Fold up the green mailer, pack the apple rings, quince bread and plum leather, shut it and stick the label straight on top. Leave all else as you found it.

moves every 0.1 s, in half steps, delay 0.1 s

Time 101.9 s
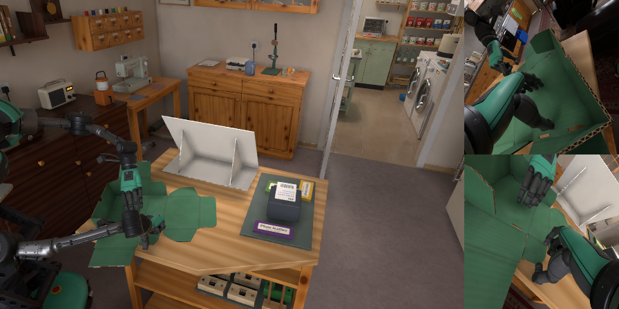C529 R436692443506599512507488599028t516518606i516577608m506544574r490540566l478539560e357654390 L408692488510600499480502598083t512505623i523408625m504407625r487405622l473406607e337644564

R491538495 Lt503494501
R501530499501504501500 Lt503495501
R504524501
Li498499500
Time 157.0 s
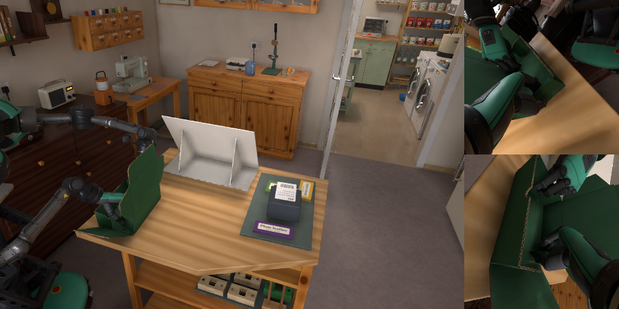C529 R410687458536590475560499580000t516539624i524554624m506554625r490543556l478542551e341672381 L413686508514599510534486593005t515456623i523434624m506436623r490456555l478458551e343634558

R497472483506468511500t500498500i500503500m500502500 Lt501486494
R495458485507466510500t500494500i500507501m500508500r500499502l500499501
R491442483510470512500t499488500i500513501m500512500r500498504l501497503
R485428478515476514500t499484500i500517501m500516500r500499503l500499504
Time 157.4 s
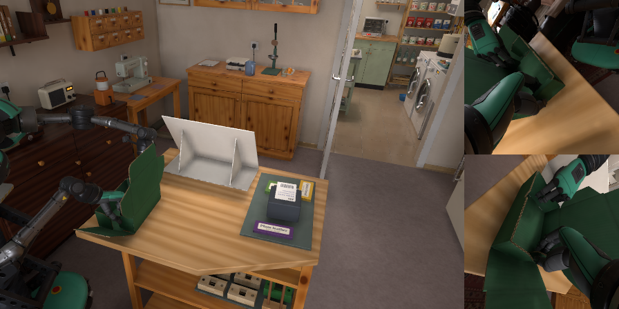C529 R409681455533593486543498590007t517536624i524558625m505558626r490543557l478542551e341668375 L414686508514599510534486593005t515456623i523434624m507437624r490456555l478458551e343634558

R478424465519480515500t499487500i499512500m501512500r500499506l500499503
R474430448523484513500l500501504
R471450429524488512500t499497500r500499505l501499504
R469468413529490510500r500500502l501499504
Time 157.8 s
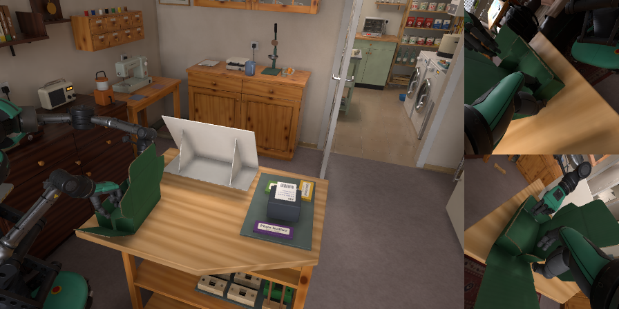C529 R405666449526597502529490595039t516520624i524574625m506574626r490541563l478540556e340663369 L414686508514599510534486593005t515456623i523434624m507437624r490456555l478458551e343634558

R469478405530490509500r500500502
R470484403530490509500
R471500405531490505500
R473520406533492503500e417530480
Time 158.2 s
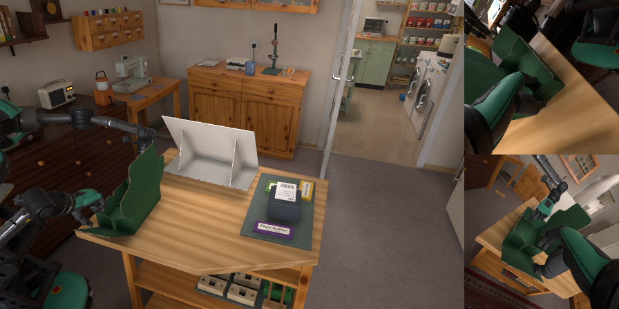C529 R398660431520595524523472593040t515519624i524574625m506575626r490540566l479539559e325662356 L413686508514599510534486593005t515456623i523434624m507437624r490456555l478458551e343634558

R477544410534492499500
R483562421532494498500
R490578447530496495500
R493580472525498496500 Lm499506498
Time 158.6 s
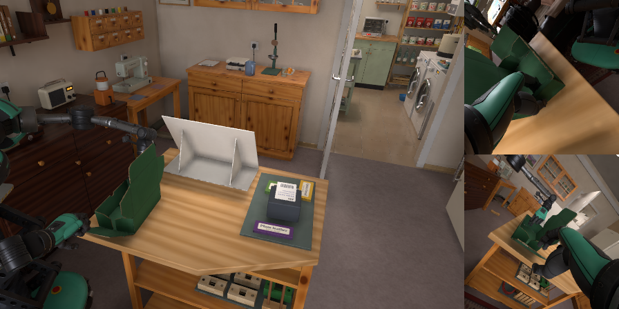C529 R393668413519585549517448584040t515519624i524574625m506575626r490540566l479539560e306673357 L413686508514599510534486593005t515456623i523434624m507437624r490456555l478458551e343634558

R498566490516500498500
R500542497508500500500
R500522500
hold
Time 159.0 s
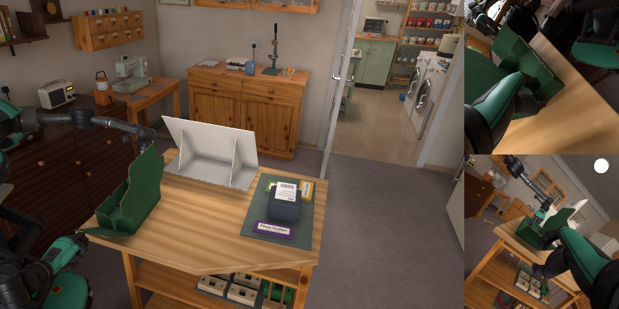C529 R392678411521579558515439577040t515519624i524574625m506575626r490540566l479539560e302678362 L413686508514599510534486593005t515456623i523434624m506437624r490456555l478458551e343634558

R501504501500500500500 Lt500487495
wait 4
R500500500
R497500500
hold
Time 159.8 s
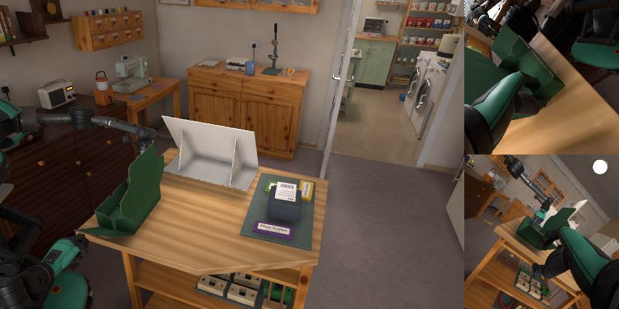C529 R392678411521578558515438577040t515519624i524574625m506575626r490540566l479539560e302678362 L413686508513599510534486593005t515456623i523434624m506437624r490456555l478458551e343634558

hold
hold
R502506507 L500514503t500483492i500508498m500508496
R503512517503500500500 Lt501479490i499510497m500510495
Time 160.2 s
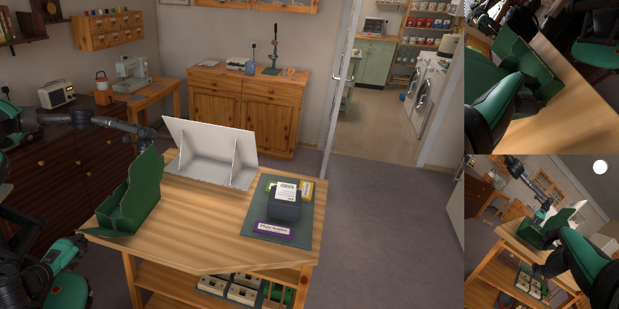C529 R392678411521578558515438577040t515519624i524574625m506575626r490540566l479539560e302679362 L413686508513599510534486593005t515456623i523434624m506437624r490456555l478458551e343634558

R508518532506500500500 L500516503t501478490i499510498
R511522543506500500500 L500518503
R513514553
R515502558501500499500 L500518503501500501500
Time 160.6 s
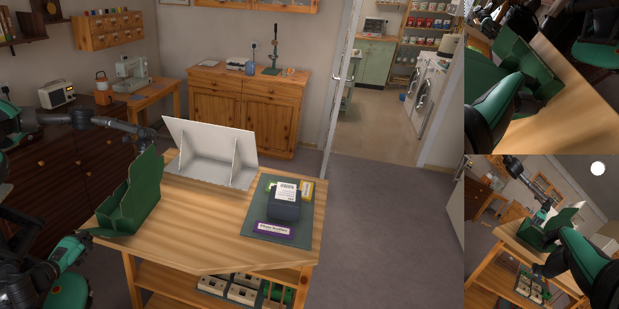C529 R393682418521577561515436575040t515519624i524574625m506575626r490540566l479539560e303681364 L413686508514599510534486593004t515456623i524435625m506438623r490456555l478458551e343634558

R515488555501500499500
R513476551503500500500
R513468548503500500500
R514468549504500498500
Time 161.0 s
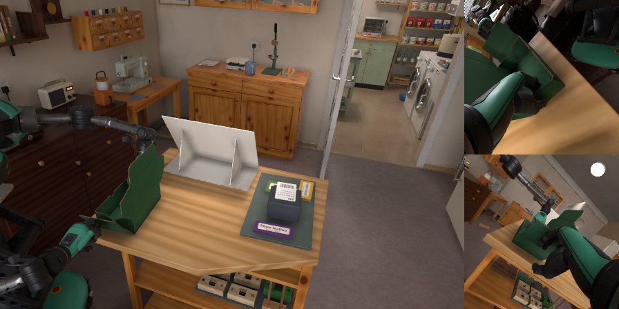C529 R396678429521576562515435575040t515519624i524574625m506575626r490540566l479539560e307682367 L413686508514599510534486593004t515456623i524435625m506438623r490456555l478458551e343634558

R514470549
R514474552
R515482555e531492507
R515490558497500500500e533492509
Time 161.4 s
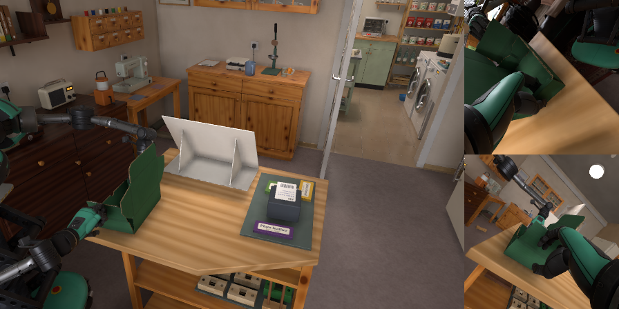C529 R398671439521575563514434574040t515519624i524574625m506574625r490540566l479539560e312682370 L413686508514599510534486593004t515456623i524435625m506438623r490456555l478458551e343634558

R513498559494500500500
R515502558493500502500
R513510551490500502500 L500518503
R513516542487502502500
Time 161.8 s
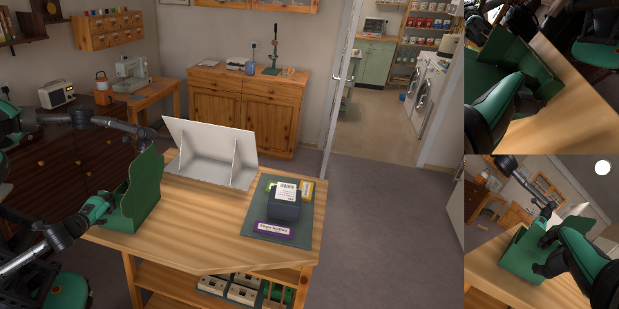C529 R401670451520577560514437576039t515519624i523571625m506574625r490540566l479539560e319681372 L413686508514599510534486593004t515456623i524435625m506438623r490456555l478458551e343634558

R509520531489502503500i500504501m500501500
R508516521493500502500i501506501
hold
R503506506i501505501
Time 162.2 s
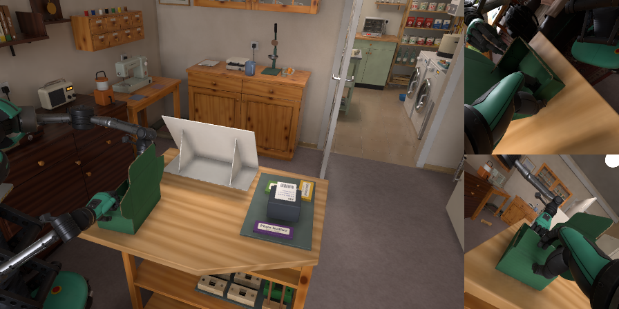C529 R402673456520581555515442580040t515519624i524574625m506575625r490540566l479539560e324680374 L413686508514599510534486593004t515456623i524435625m506438623r490456555l478458551e343634558

hold
hold
R503508503493500502500i500501500
R504514507489500503500
R506522511482500505500
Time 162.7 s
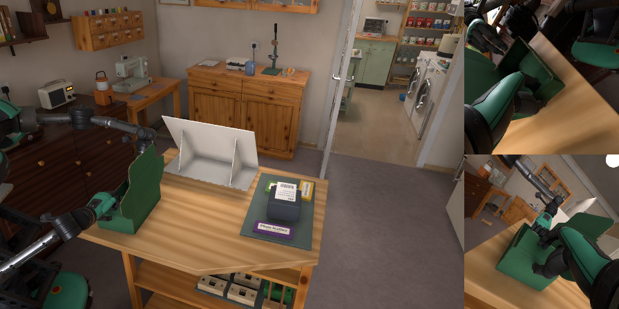C529 R402673456519583553516444582042t515519624i524577626m506575625r490540566l479539560e325680374 L413686508514599510534486593004t515456623i524435625m506438623r490456555l478458551e343634558

R507528512476500505500i500499500
R506526511468500505500m500499500
R504526507468500505500i500498499
R503520503473500505500t500501500
